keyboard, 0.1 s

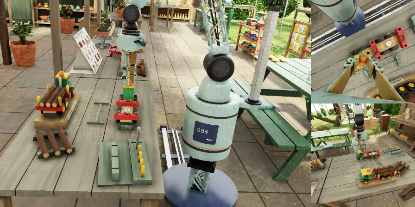R -103 497 1442, 0 100 0, -51 0 -86, 36. Base. Camera 667, 3 40 92, 100 -7 0

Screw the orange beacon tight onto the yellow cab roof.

> x36
